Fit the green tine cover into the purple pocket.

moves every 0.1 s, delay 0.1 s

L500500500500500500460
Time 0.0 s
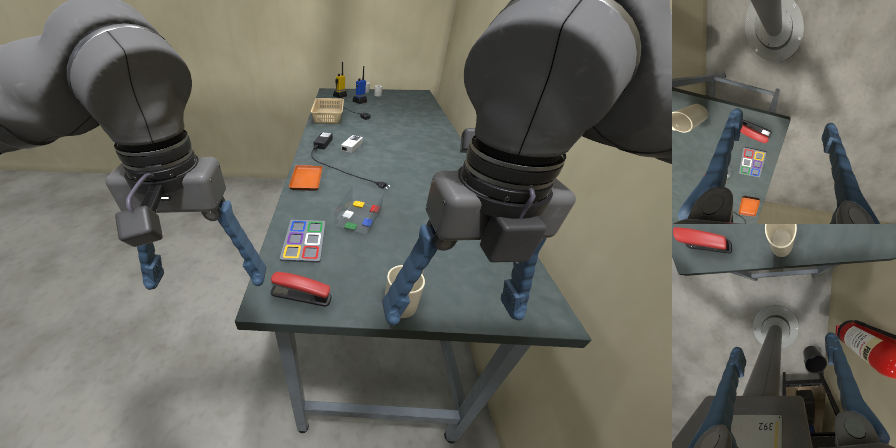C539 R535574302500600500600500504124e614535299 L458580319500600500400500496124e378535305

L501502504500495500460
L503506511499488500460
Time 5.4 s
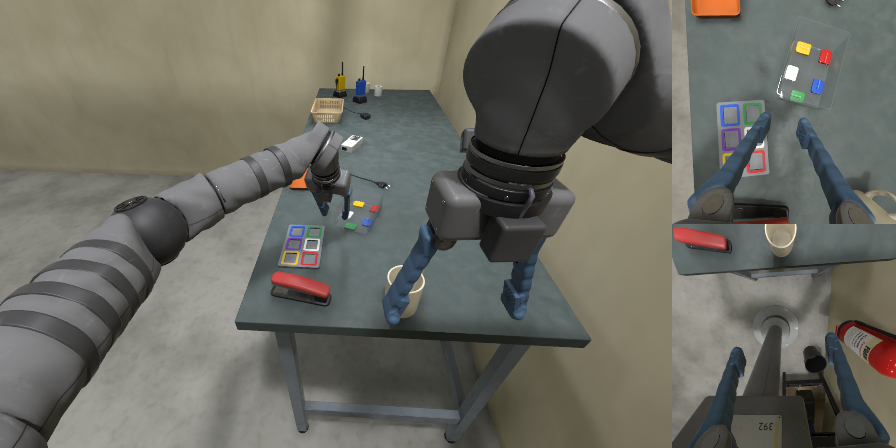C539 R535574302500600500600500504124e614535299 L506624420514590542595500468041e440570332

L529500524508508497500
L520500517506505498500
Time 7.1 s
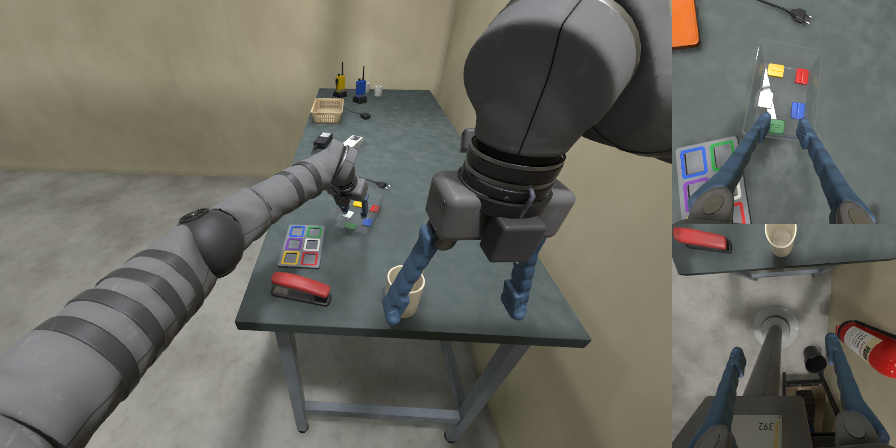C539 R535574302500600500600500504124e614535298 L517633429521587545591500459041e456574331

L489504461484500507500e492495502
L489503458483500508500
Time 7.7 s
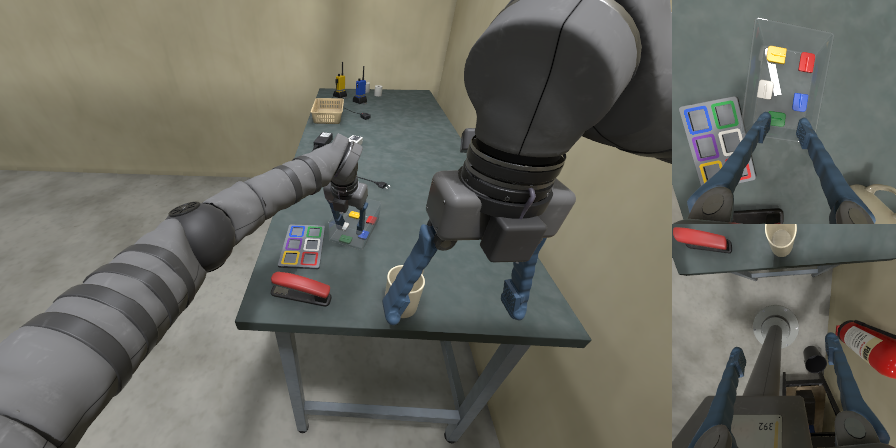C539 R535574302500600500600500504124e614535299 L512635413511596525591500459041e453571332

hold
L500500497498500501500
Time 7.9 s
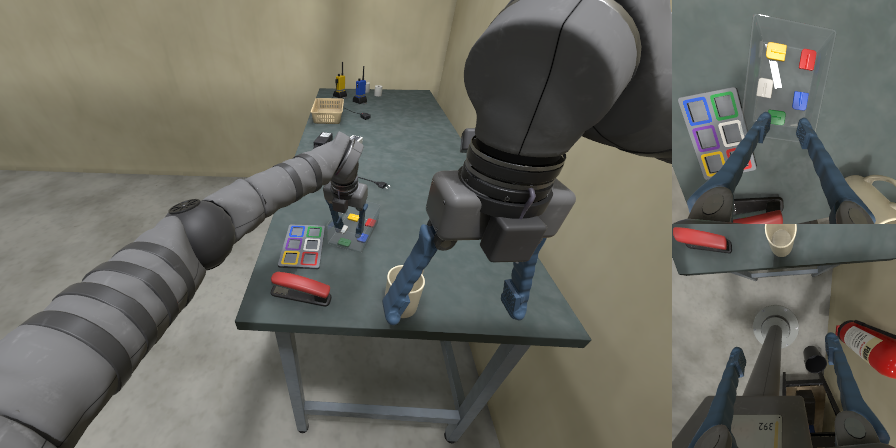C539 R535574302500600500600500504124e614535299 L512635410510597521591500459041e453570332

hold
hold
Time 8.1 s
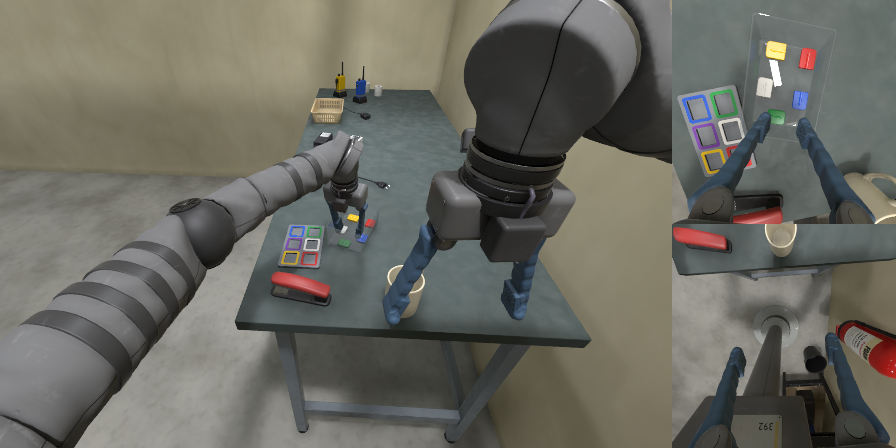C539 R535574302500600500600500504124e614535299 L512635410509598519591499459041e453570332

hold
L495508508500499500500
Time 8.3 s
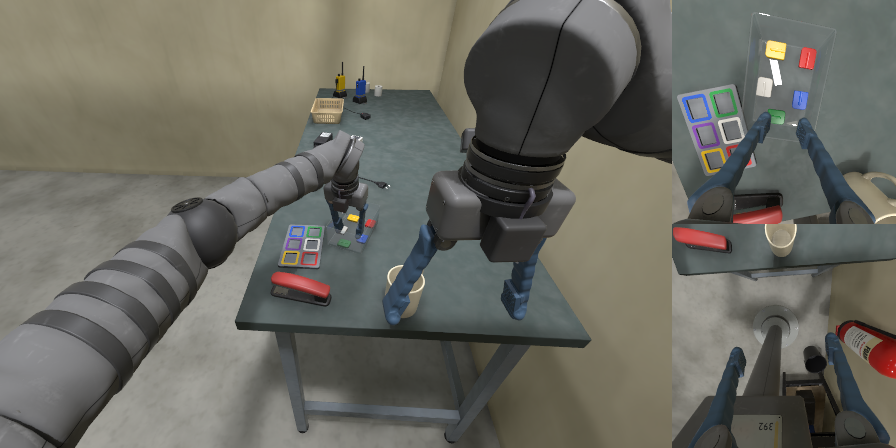C539 R535574302500600500600500504124e614535299 L512635410509598519591500459041e454570332

L491516514
L491525514500498500500
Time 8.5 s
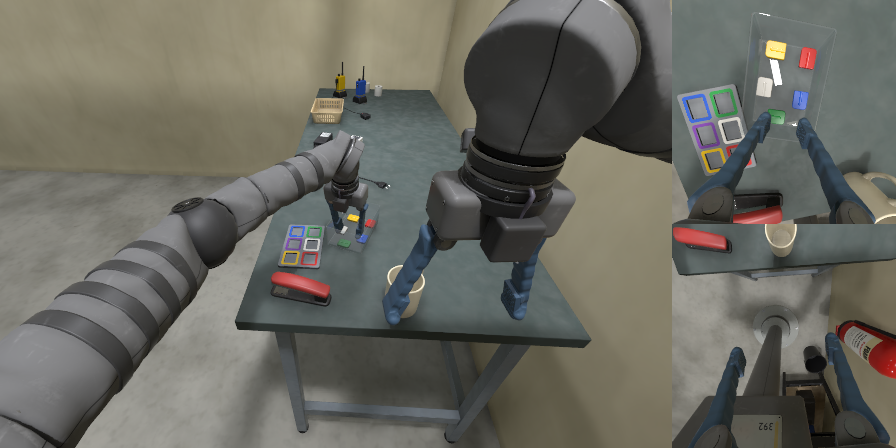C539 R535574302500600500600500504124e614535299 L512635410509598519591500459041e454570332

L494529508
L497527503
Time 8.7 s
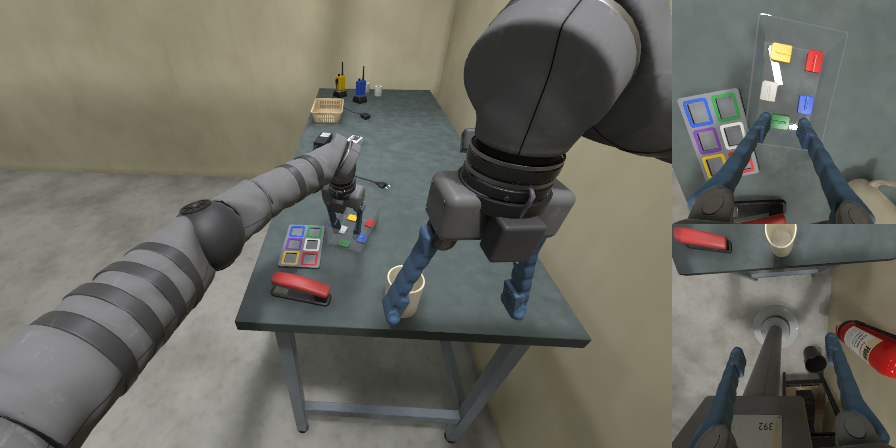C539 R535574302500600500600500504124e614535299 L510639413509598519592500460041e458571331

L499522501501500500488
L500515501
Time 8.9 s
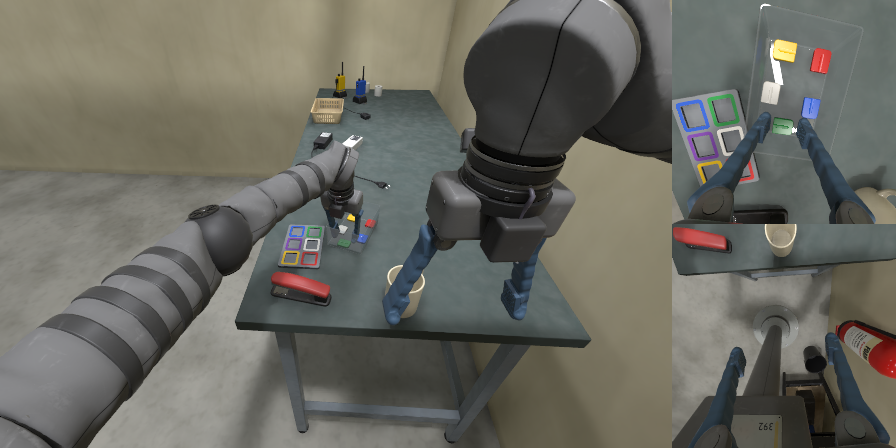C539 R535574302500600500600500504124e614535299 L509643413509598519592500461041e460573330

L500510500
hold
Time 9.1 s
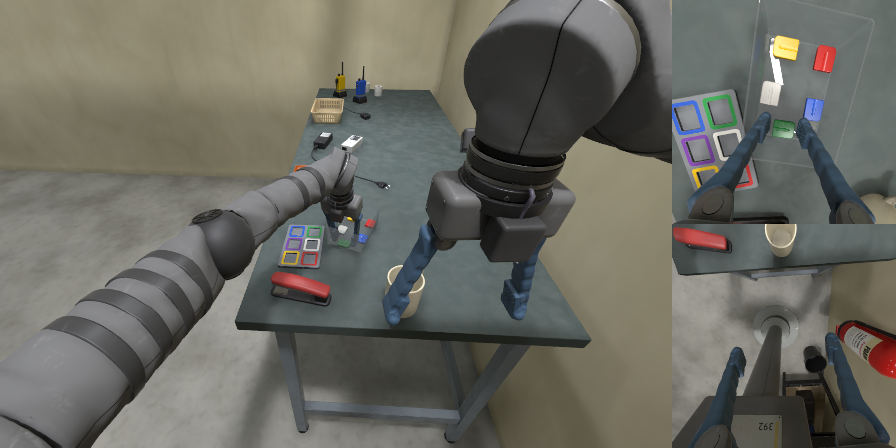C539 R535574302500600500600500504124e614535299 L509646413509598519592500461041e460574330

L500503500
hold
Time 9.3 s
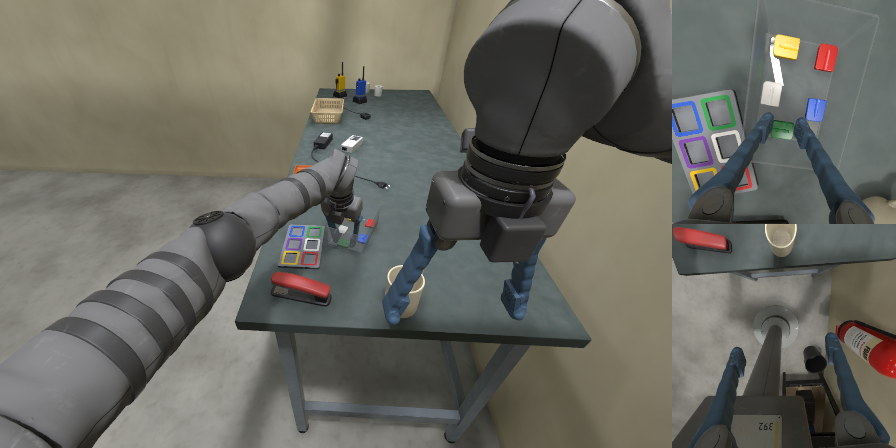C539 R535574302500600500600500504124e614535299 L509647413509598520592500460034e460574330

L500503500500500500493
L500503500500500500504
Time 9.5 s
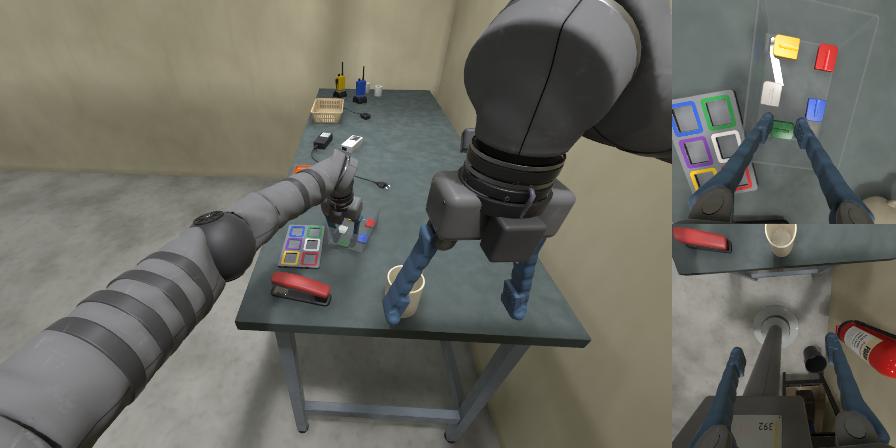C539 R535574302500600500600500504124e614535299 L509647413509598519592500460034e460574330

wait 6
L500494500
L501483501
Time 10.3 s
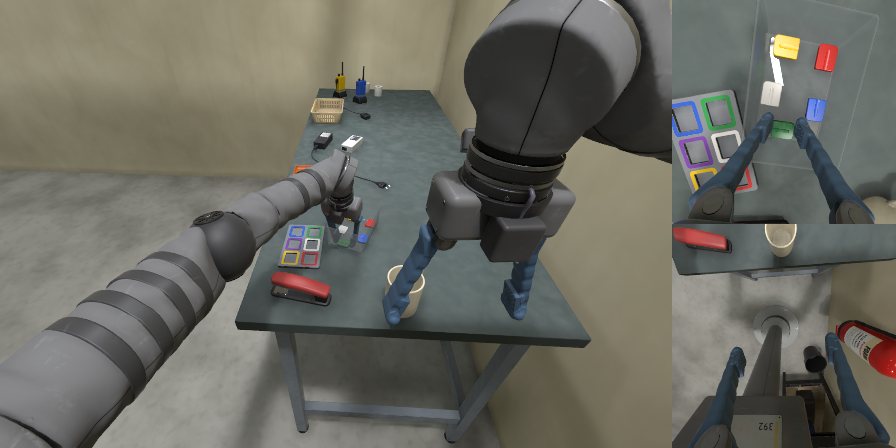C539 R535574302500600500600500504124e614535299 L509647413509598519592500460034e460574330

L501465502
L500450503500501500500
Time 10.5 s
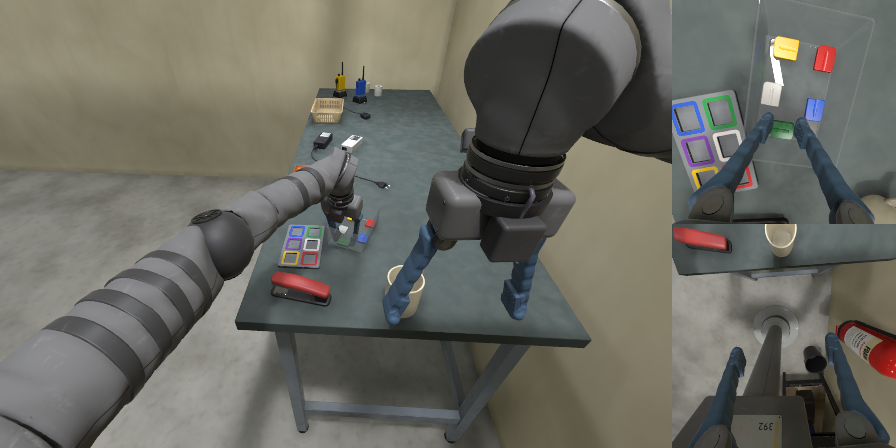C539 R535574302500600500600500504124e614535298 L509645413509598520592500460034e460574330

L493443502499508500500
L484445501499517500500
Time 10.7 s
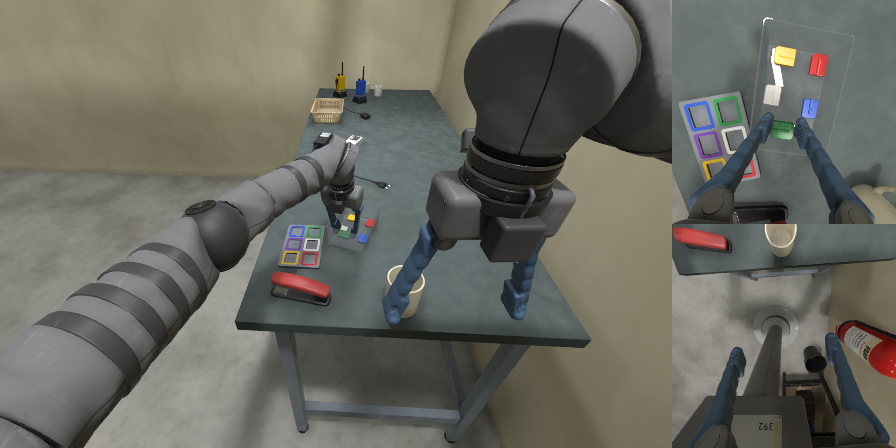C539 R535574302500600500600500504124e614535299 L509634414509598520591500459034e457568331

L470459498499528501500
L459476496499537500500
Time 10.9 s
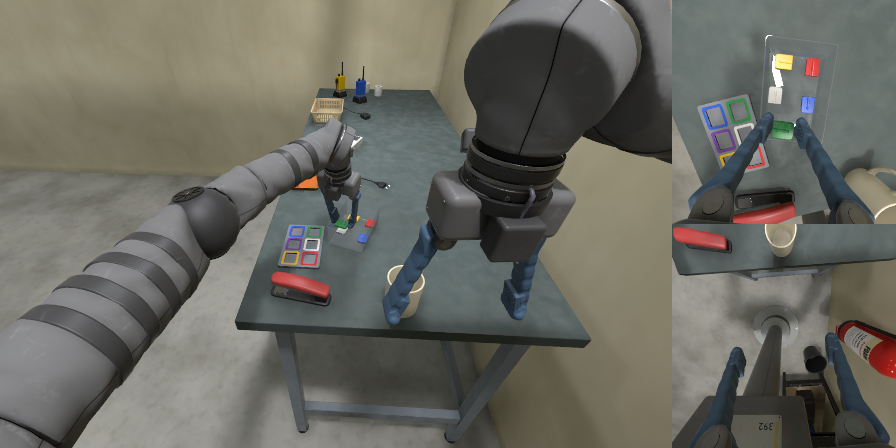C539 R535574302500600500600500504124e614535299 L507628414510598519588500452034e455566332

L453491494499542500500
L452498494499545499500
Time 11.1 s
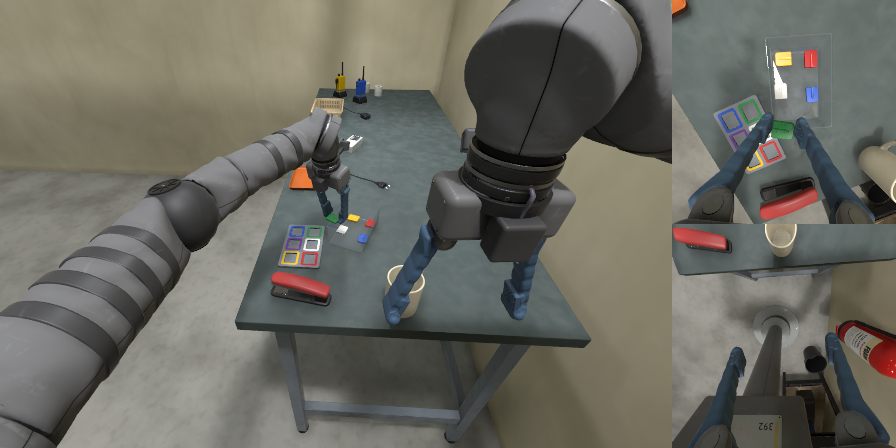C539 R535574302500600500600500504124e614535299 L501624414513598516576501435034e448563333

L454505493500546500500
L456512493500546500500
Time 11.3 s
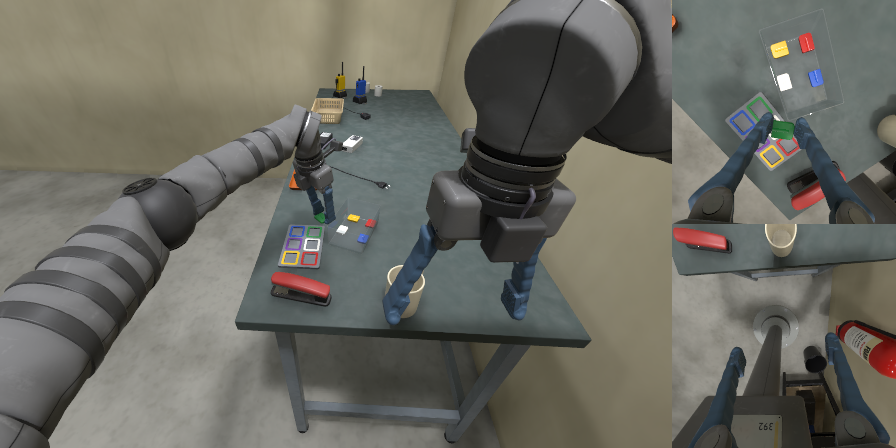C539 R535574302500600500600500504124e614535298 L491624413517598511553500415034e438563333

L459523494500546500500
L462532495499544500500
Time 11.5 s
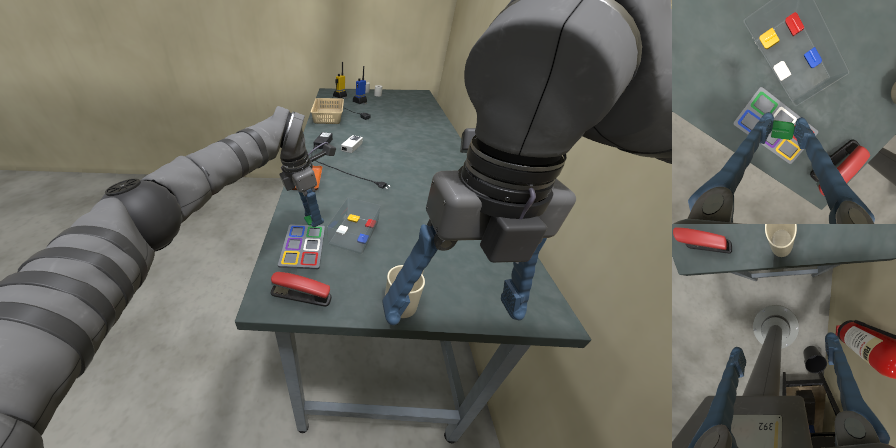C539 R535574302500600500600500504124e614535299 L485627412520598507531501405034e433563333

L468537496499537500500
L474537496500529500500
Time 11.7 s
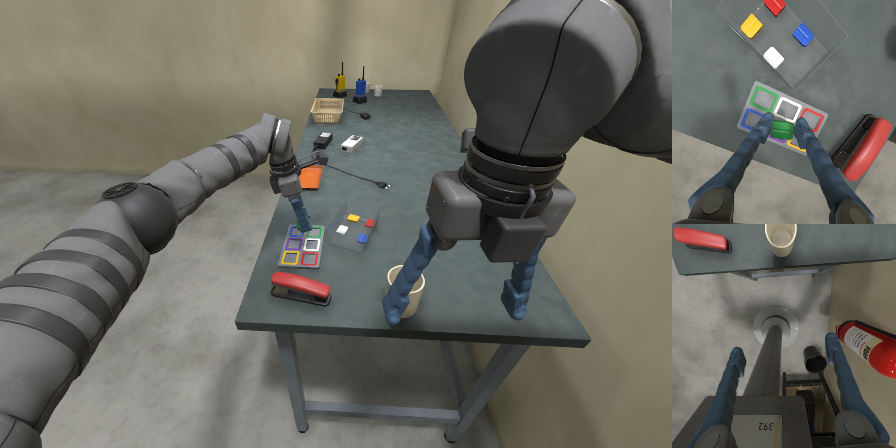C539 R535574302500600500600500504124e614535299 L479633411521598502509500400034e434565333

L483531497500518500500
L490523499
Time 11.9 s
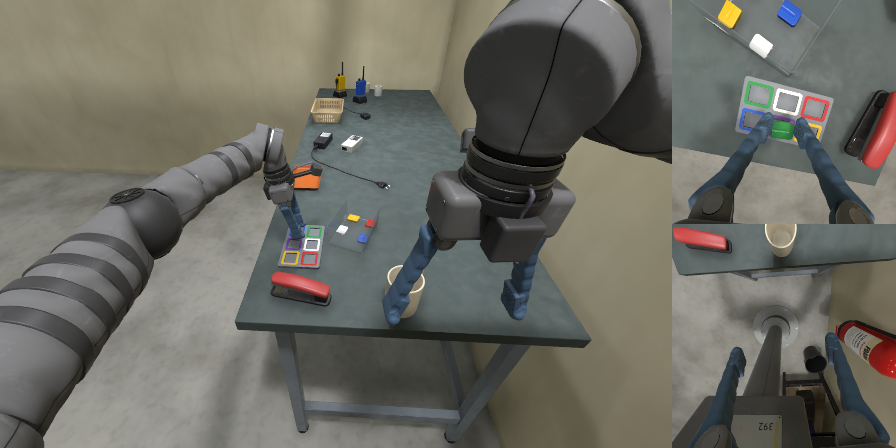C539 R535574302500600500600500504124e614535299 L476638410521598499497500400034e434568332

hold
L499507500
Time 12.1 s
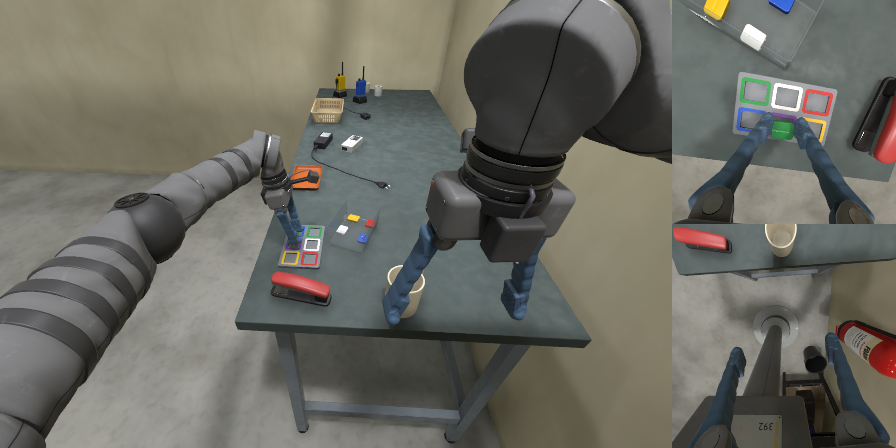C539 R535574302500600500600500504124e614535298 L475640410521598498494500400034e435568332

hold
hold
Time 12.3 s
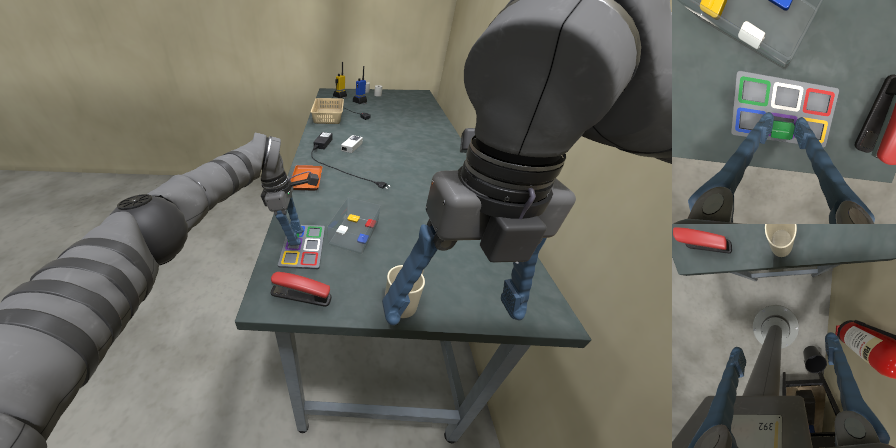C539 R535574302500600500600500504124e614535299 L475641410521598498493500400034e435569332

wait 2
L501506501
L501512501
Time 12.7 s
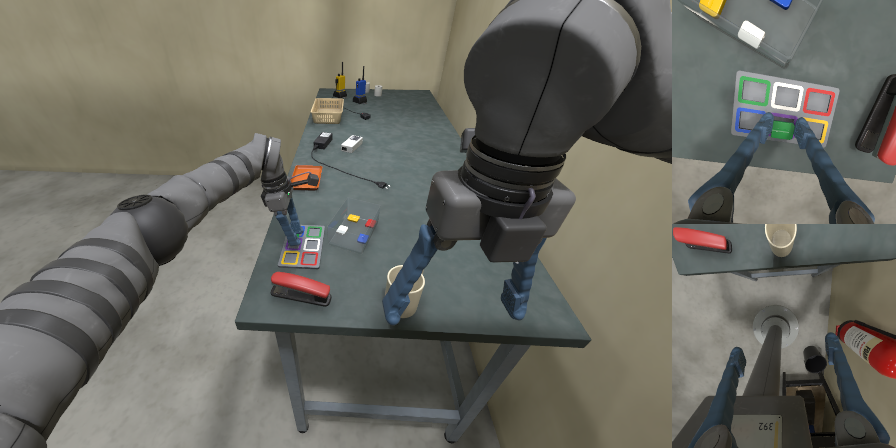C539 R535574302500600500600500504124e614535299 L475642410521598498493500400034e436569332

L501513501500501500500
L500510501
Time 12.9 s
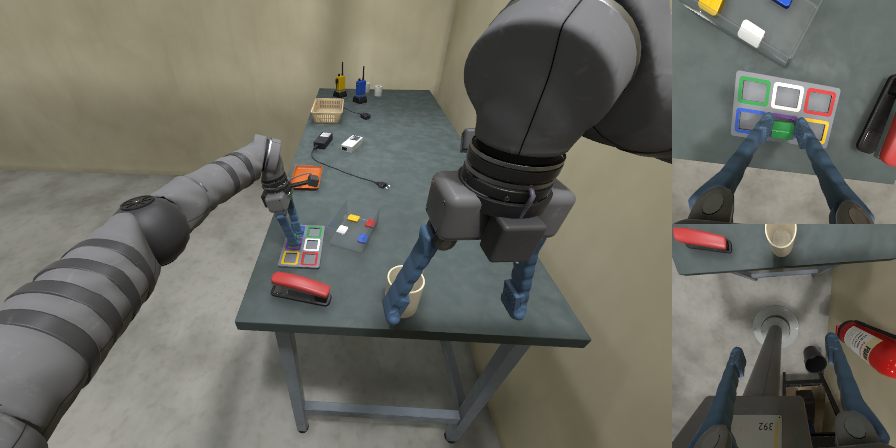C539 R535574302500600500600500504124e614535299 L475644411521598498493499400034e438570332

hold
L500503500501500500500
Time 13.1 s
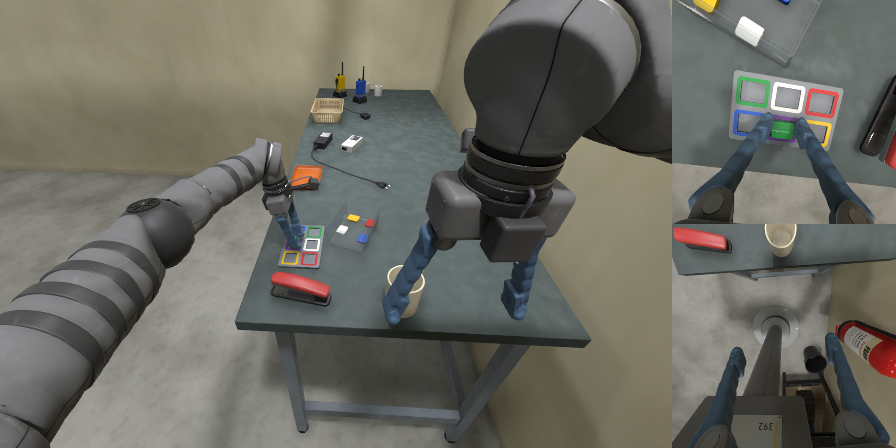C539 R535574302500600500600500504124e614535298 L475645411521598498493500400034e438570332

hold
hold
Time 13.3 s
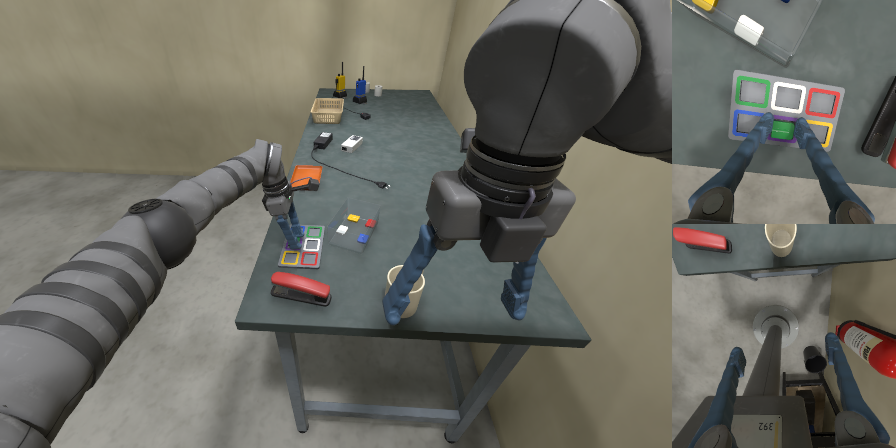C539 R535574302500600500600500504124e614535299 L475645411521598498493500400034e438571332

hold
hold
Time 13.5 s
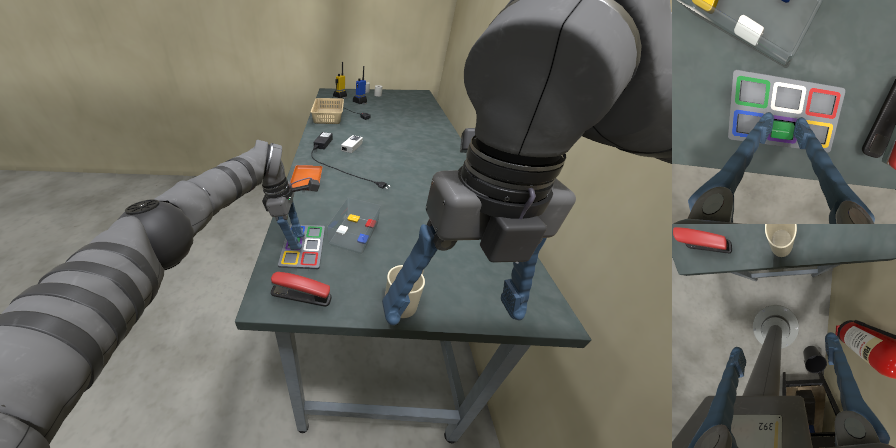C539 R535574302500600500600500504124e614535299 L475645411521598499493501400034e437571332

L500500500500500500510
L500500500500500500505
hold
